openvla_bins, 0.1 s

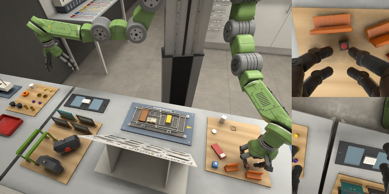R -508 -177 971, 6 67 74, 100 -3 -5, 126, tips 18 -74 147, 18 74 147, -18 74 147, -18 -74 147. L 455 271 699, 7 66 75, -96 -17 24, 22, tips 18 19 147, 18 -19 147, -18 -19 146, -18 19 146. Base. Camera 776, -6 -67 -74

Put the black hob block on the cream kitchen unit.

128 128 128 128 128 128 255 128 128 128 128 128 128 128 128 128 128 128 128 127 129 129 128 127 128 45 128 128 128 128 128 128 128 128 128 128 128 128 128 128 128
